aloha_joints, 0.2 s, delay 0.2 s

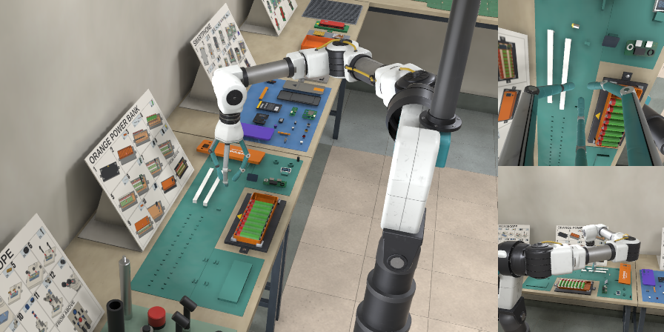R joints 74 57 -84 91 -99 83 55, 522 -286 60, -1 1 -100, -93 35 1, 30, tips 0 -21 200, 19 11 199, -18 11 199. Torso joints 405. Base. Camera 65 1356 1227, 20 -81 -55, -96 -27 6
[1.288, 0.997, -1.459, 1.590, -1.730, 1.443, 0.957, 0.17, 0.000, -0.021, 0.200, 0.019, 0.011, 0.199, -0.018, 0.011, 0.199, 0.405, 0.000, 0.000, 0.000]

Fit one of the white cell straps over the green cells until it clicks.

[1.302, 0.934, -1.469, 1.447, -1.725, 1.429, 0.511, 0.17, 0.000, -0.021, 0.200, 0.019, 0.011, 0.199, -0.018, 0.010, 0.199, 0.405, 0.000, 0.000, 0.000]
